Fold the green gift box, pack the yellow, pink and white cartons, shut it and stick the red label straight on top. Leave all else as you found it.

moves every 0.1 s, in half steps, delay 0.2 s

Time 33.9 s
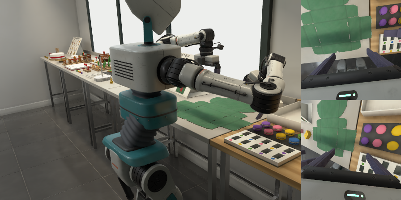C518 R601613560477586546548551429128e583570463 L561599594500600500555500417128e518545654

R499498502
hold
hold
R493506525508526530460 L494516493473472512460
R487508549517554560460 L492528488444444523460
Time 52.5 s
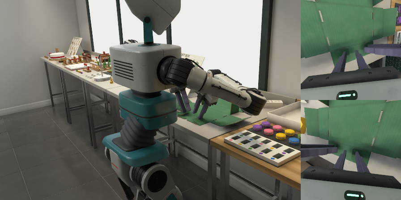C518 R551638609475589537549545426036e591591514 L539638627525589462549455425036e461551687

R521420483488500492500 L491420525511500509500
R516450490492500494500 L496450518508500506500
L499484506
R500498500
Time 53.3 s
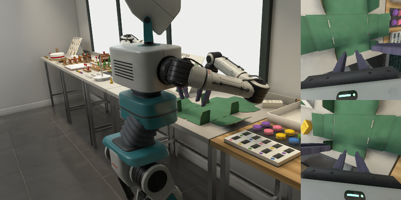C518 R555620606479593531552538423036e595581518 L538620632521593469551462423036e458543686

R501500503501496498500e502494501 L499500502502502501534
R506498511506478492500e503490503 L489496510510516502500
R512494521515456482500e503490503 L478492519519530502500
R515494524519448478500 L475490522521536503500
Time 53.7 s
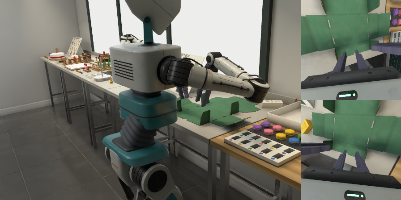C518 R555620607480593532555537425036e595580519 L537620632520593470549464421036e458543686

R516494527521446479500 L475490522521538503500e507478494
R513494530519446478500 L476492520521540503500
R512496532519448478500 L477492518519540502500
R510498531519448478500 L477492516517540501500
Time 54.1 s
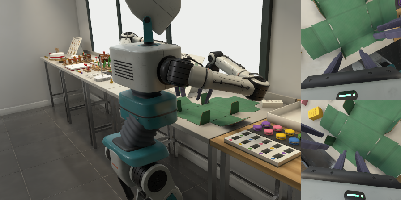C518 R559619613481591536584535458036e595579519 L532618637511597480526478406070e459540685

R509500533521446479500 L478494514517540501500
R510504537521446479500 L481496513517540501500
R509510539519446478500 L483498512515540500500
R504516544520446476500 L484502510514540502500
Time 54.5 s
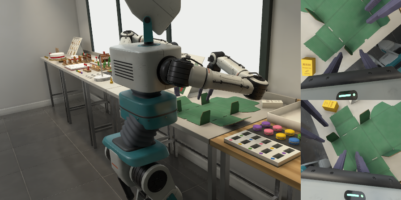C518 R561619620480589542597522500036e595578522 L527617641506599491495491400070e459537685

R499526550521448479500 L485506509513540501500e503490497
R494544557517456481500 L489510504511542500500
R489560559514464484500 L492516503508542501500
R485574553509476489500 L493532501506540501500
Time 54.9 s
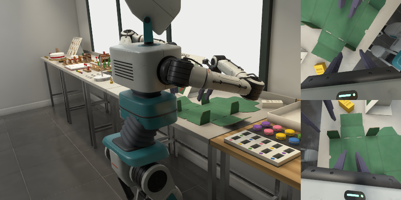C518 R561624630476586545592504540036e594580527 L524617643504600500465501406070e460536684

R484578541505490494500e478530525 L498550499504534500500
R490562522503498497500e485522513 L500568500502520501500
R498542505 L501574503
R496530498 L506548505
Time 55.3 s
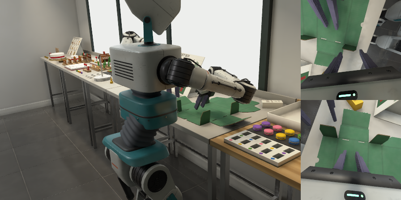C518 R558639640475585546584496554036e588586535 L523626643504600503440505420070e462539685

R494524495 L512516508
R494526495 L513500510499500497500
L515494511497500497500
L518486513493500497500
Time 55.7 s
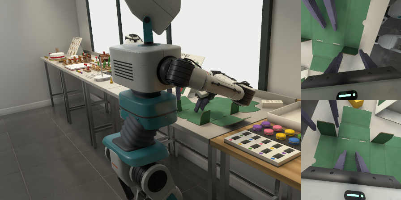C518 R558642641475584548584494553035e588589534 L525634644504600503439505421070e465543685

L526478516490500493500
L530474520487496490500
L533474524488490488500
L536478527488484488500
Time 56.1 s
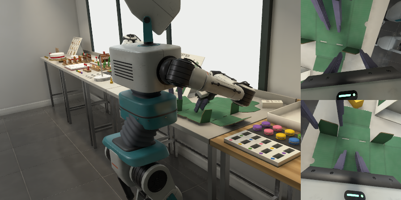C518 R558642641475584548584494553035e588589534 L528631646507600496439501421071e462543686

L537484530487482490500
L536490532490480493500e494498499
L536494532497482497500
L540500529501488498500
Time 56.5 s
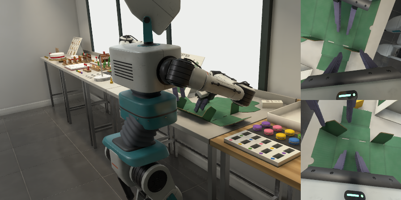C518 R558642641475584548584494553035e588589534 L534626650513598486448495415071e457545686

L540506527503494499500
L539510526506498501500
L535514525509498504500
L530516520509498504500
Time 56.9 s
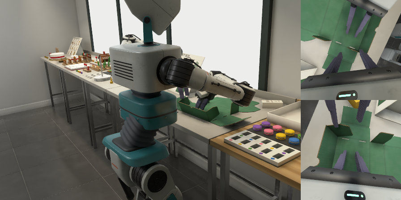C518 R558642641475584548585494553035e588589534 L541626656514598487454495412071e461544686

L525518518507500503500
L515514511
L506510507504500500500
hold
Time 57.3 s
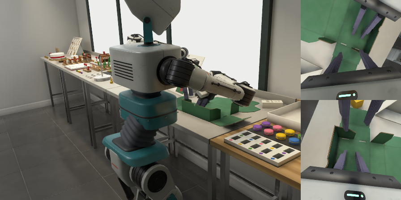C518 R558642641475584548585494553035e588589534 L547628659511599491454497411070e469543685

hold
R499488487
R504452477
R512418479
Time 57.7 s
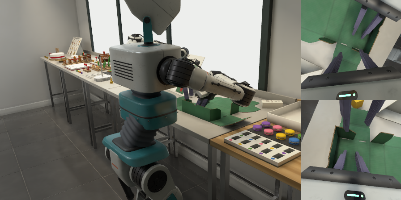C518 R558642640475584548585495553035e588589534 L547628659511599492454498411071e470543685

R511414476
R497424472
R478440466
R454472462e509484484
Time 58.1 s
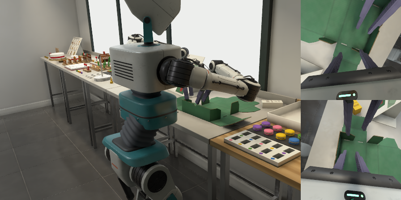C518 R559626635476585547585495553036e591583531 L547628659511599492454497411071e470543685

R441510467
R452548489
R471574515
R489586530
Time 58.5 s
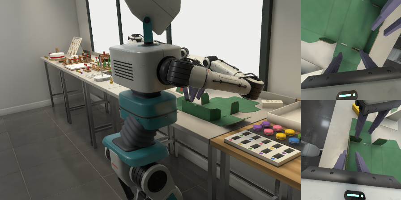C518 R549623627476585547585494553036e593580527 L547628659511599492454498411071e470543685

R502584534
R509570524
R508550512 L500504504
R505528502 L500486504
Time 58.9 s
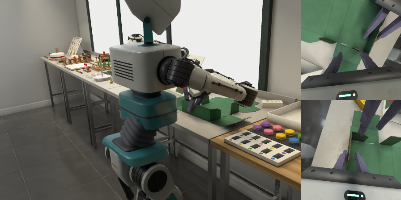C518 R547640633475585547584495553036e589588531 L547628659511599492454497411071e470543685

L505468504503502499500
L519462502506518505500e529474489
L533468500510538511500e559474481
L544474509510548511500e565480477
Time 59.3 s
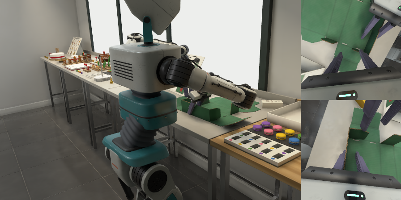C518 R548643634476584548584494553037e588591530 L548623660510599493452499412070e469542684

L547482523505548509500
L550486536504548506500
L555492543503550503500
L561500550501550503500
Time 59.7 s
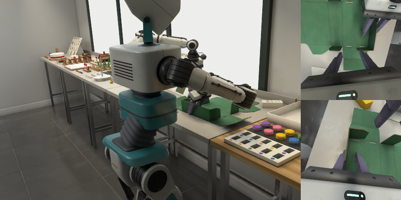C518 R548643634476584548584494553037e588591531 L557617662501600497425499434070e482538680

L563512555500548504500
L558538551498540504500
L545564540498528504500
L523582526500514500500e532544484
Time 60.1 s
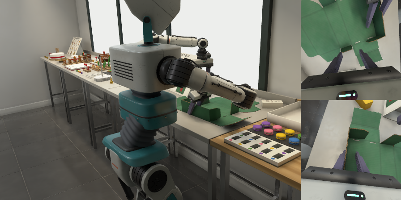C518 R548643634476584548584494553037e588591530 L570618673497600497406496466070e496542674

L506582511501504498500e508532497
L495552502
L491518496
L487502494
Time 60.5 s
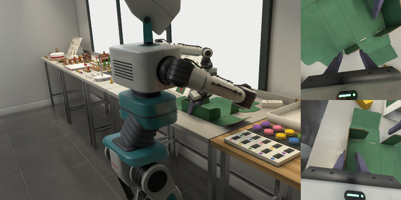C518 R548643634476584548584494553037e588591531 L574634676495600497403494475070e504552670

L486498492498500499500
L484488491494500495500
L481482485487500494500
L475478482485504493500
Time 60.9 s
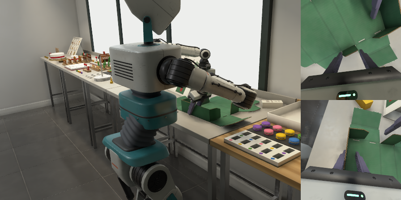C518 R548643634476584548584494553037e588591530 L571633675497600497403496475071e501551672

L471480482485510493500
L467484481484514491500
L463488479484518491500
L461492480489520495500
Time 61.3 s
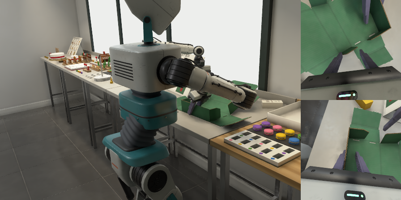C518 R548643634476584548584494553037e588591530 L566628672504599488402502479071e491549678

L461496480496518500500
L462504478499512502500e472494509
L463508475e473490507
L463512475501502507500
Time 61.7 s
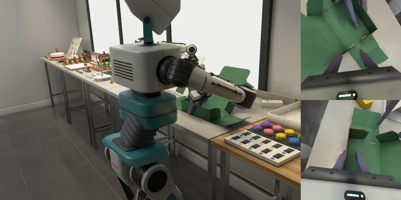C518 R548643634475584548584494553037e588591530 L559625668508598482401506491071e480549683

L466514478504498511500
L474514480501484518500
L485510480497470525500
L497508483497458521500
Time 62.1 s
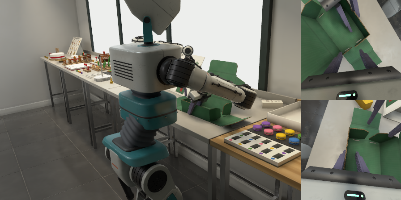C518 R548643634476584548584494553037e588591530 L552626662505599485401503489071e476547684

L500508485500452511500
L500510489502452505500e501490498
L501512492504458502500
L497518492507474499500
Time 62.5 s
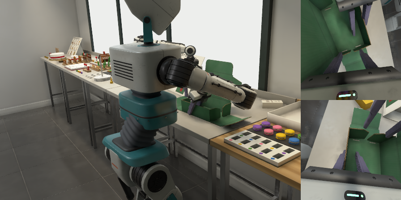C518 R548643634476584548584494553037e588591531 L552626658501599485409495459070e479546683

R504518502 L492522494508490497500
R504504502 L494518499505496498500
R502490501 L494516499
R502486501
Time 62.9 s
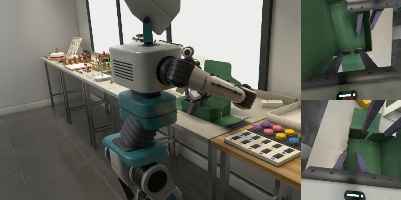C518 R548643634476584548584494553037e588591531 L552627657507599492416501445070e477544683

R502488501 L495516498
hold
hold
R502498501
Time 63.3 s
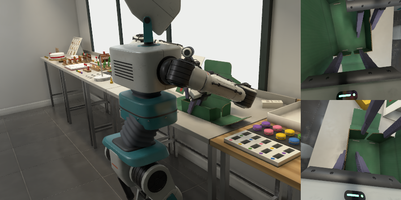C518 R548641634475585547584495553037e588590531 L552627657507599492417501444070e477544683

R503488497500500500540 L495518498499500502490
R507454484500500500540 L495520498
R516424470500500500540 L495522498
R530418454499500502540
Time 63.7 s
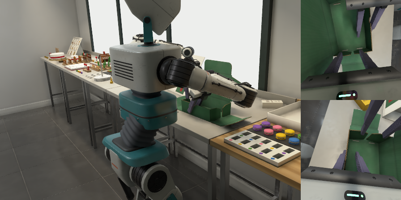C518 R548639633475585547584495554036e589589531 L552627657507599492417501444069e477544683

R545430444499498502540e527458444
R560450435499498502524
R569466430497498503500
R575482426
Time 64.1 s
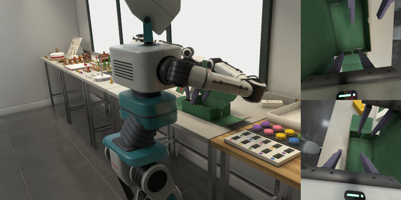C518 R556622622475585547584495554076e594581522 L552627657507599492417501444059e477544683

R579490428
R579498428499498502500
R579504428
R579510428497498503500
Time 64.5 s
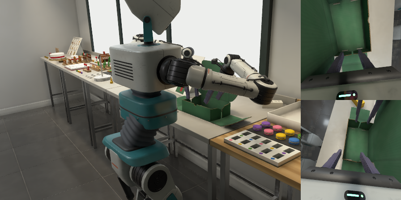C518 R572618606474585546584497554076e596577504 L552627657507599492417501444059e477544683

R579516428
R576524429e487490441
R575532431
R571544435499500502500
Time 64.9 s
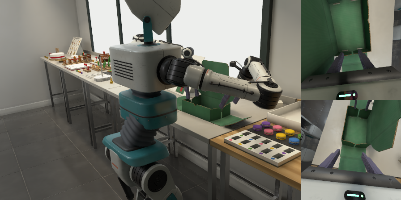C518 R589620590471585545583499556089e594576489 L552627657507599492417501444059e477544683

R563558443
R548578458
R531582475
R509560495
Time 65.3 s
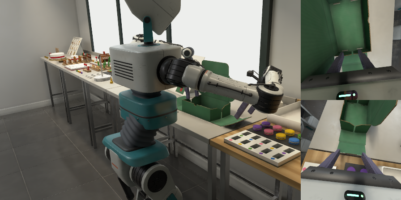C518 R604631576470584545583500556089e591576479 L552627657507599492417501444059e477544683

R493532516
R476512538
R465504554498500499500e510504531
R459498562
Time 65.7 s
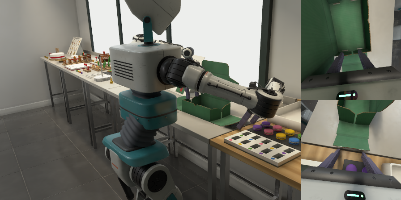C518 R605642576471585544583500556089e589581480 L552627657507599492417501444059e477544683

R459488561
R469468545
R475460535
R476446539
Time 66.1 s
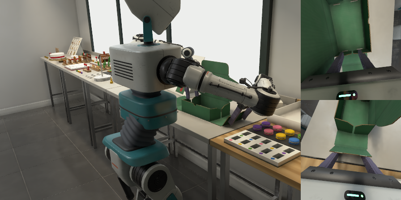C518 R597639587472585544583499556089e592581487 L552627657507599492417501444059e477544683

R475444541
R467452549500498500500
R465464554496500498500
R465478554490500493500
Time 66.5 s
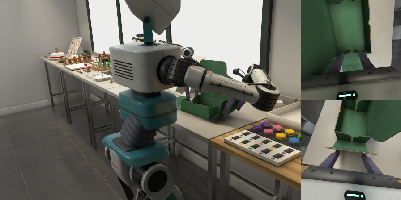C518 R592628596471585544583500556089e594579493 L552627657507599492417501444059e477544683

R468492551486500492500
R474504543486500492500e506484564
R480512530486500492500
R488522517480500486500
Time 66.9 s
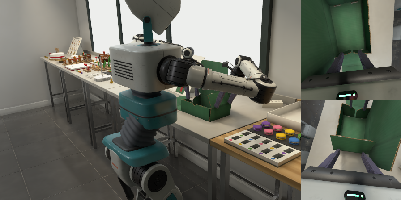C518 R584624607475590537583500556089e597577507 L552627657507599492417501444059e477544683

R491528509471500481500
R492534503460498473500
R495536498460500473500
R496534494474500484500
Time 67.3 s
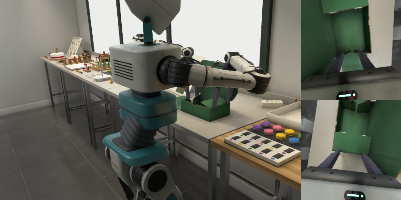C518 R582625610487597520583500556089e597572520 L552627657507599492417502444059e477544683

hold
hold
hold
L490498508498498504531
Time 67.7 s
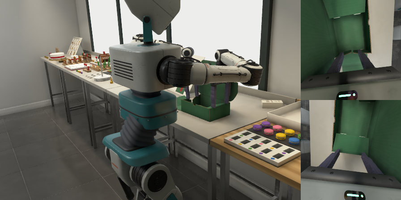C518 R582626610497600505583500556089e595567533 L552627657507599492417502444059e477544683

L484480515
L485466524
L483458534
L469470550492500494500
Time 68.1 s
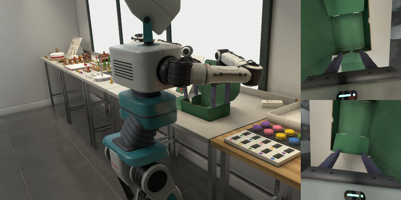C518 R582626610497600505583500556089e595567533 L550624659506599492417500444080e475543683

L455484565482500487500
L447498573476500485500e398526511
L449508574474500484500e412530504
L452520573474500484500e428534500
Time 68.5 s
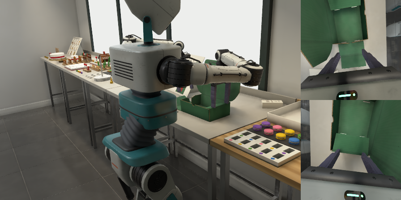C518 R582626610497600505583500556089e595567533 L541618671512598483417501444090e462545686

L453532571476500485500e446530498
L457544566480500486500
L461558557482500487500
L473576540487500490500
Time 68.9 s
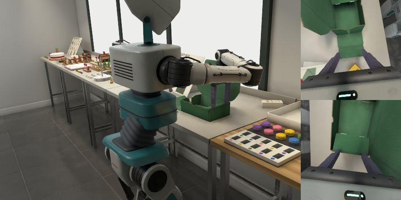C518 R582626610497600505583500556089e595567533 L531623686524590465417500444090e445551686

L487584523492500494500
L500564504496500498500
L511536490
L523514469
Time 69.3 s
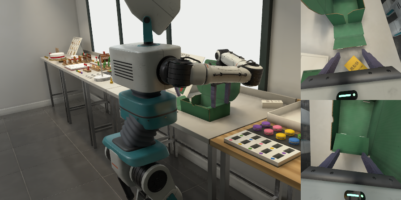C518 R582626610497600505583500556089e595567533 L525639693530585456417500444090e444558686

L535504452500500500500e506494501
L542500442e516490503
L545494439
L534474454
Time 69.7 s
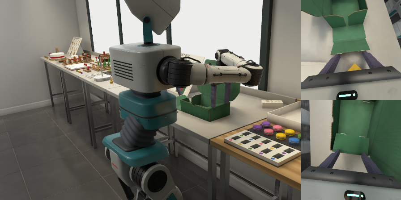C518 R582626610497600505583500556089e595567533 L531642686530585456417500444090e446559686

L527462464
L533446456
L531446461
L533454456500498500500
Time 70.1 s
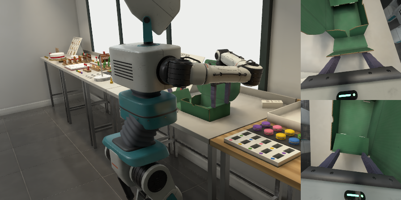C518 R582626610497600505583500556089e595567533 L537635676529585456417500444090e448557687

L537462451504498502500
L539476447508500506500e535474500
R498530495 L536490450511500509500
L532502459511500509500
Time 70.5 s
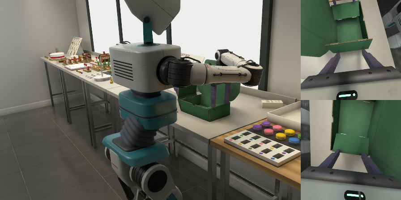C518 R582626610497600505583500556089e595567533 L544625666529586459417501444090e451554687

L525510469512500508500
L514518480518500513500
L508526486527498519500
L504532491537498525500
